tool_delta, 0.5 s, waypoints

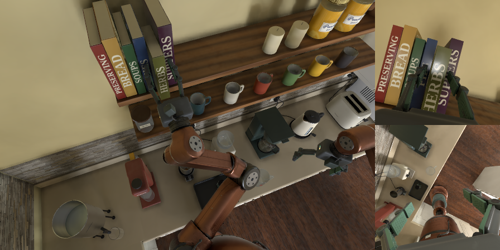R 514 859 265, 0 100 0, 91 0 -42, 138. L -95 488 467, -33 -25 91, 94 0 34, 64. Camera 2499, -1 88 48, 100 1 0

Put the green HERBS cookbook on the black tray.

R499500500 L478499497501506500500
